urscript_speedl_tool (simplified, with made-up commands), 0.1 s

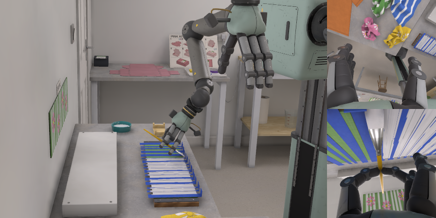R 20 637 1739, -61 78 -15, 15 -7 -99, 2, tips 0 -12 129, 23 78 145, 0 7 130, -23 77 145. L 172 192 972, 0 100 0, -40 0 92, 126, tips 0 76 145, 23 -74 147, 0 -74 147, -23 -74 147. Base. Camera 720, 1 27 96, 100 -3 0

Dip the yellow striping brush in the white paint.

right: speedl(in_tool([-0.041, -0.005, 0.047, 0.00, 0.00, 0.00]), a=5)
right: rq_move(255)
right: set_thumb([0.000, 0.000, 0.000])
right: set_index([0.000, 0.000, 0.000])
right: set_middle([0.000, 0.000, 0.000])
right: set_ring([0.000, 0.000, 0.000])
left: speedl(in_tool([0.000, 0.000, 0.000, 0.00, 0.00, 0.00]), a=5)
left: rq_move(0)
left: set_thumb([0.000, 0.000, 0.000])
left: set_index([0.000, 0.000, 0.000])
left: set_middle([0.000, 0.000, 0.000])
left: set_ring([0.000, 0.000, 0.000])
set_base([0.000, 0.000, 0.00])
